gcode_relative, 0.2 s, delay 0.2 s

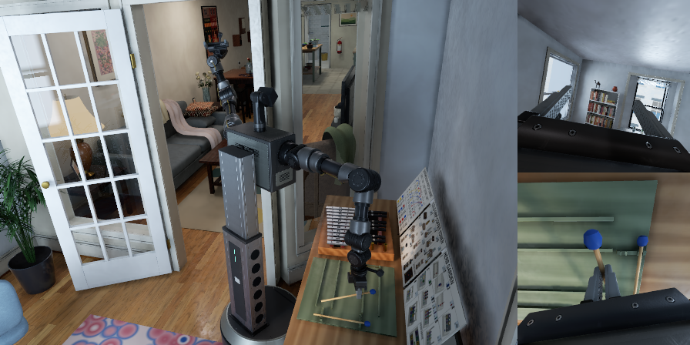R -18 -701 99, 5 -1 -100, -70 -71 -2, 7. L 175 490 1081, -63 -71 33, -75 66 -3, 110. Base. Camera -1086 -1409 1241, 57 71 -40, 76 -64 -6

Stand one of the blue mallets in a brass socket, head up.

T1 G91 G1 X22.0 Y5.1 Z15.3 A-4.4 B-4.4 C5.4 S0.0
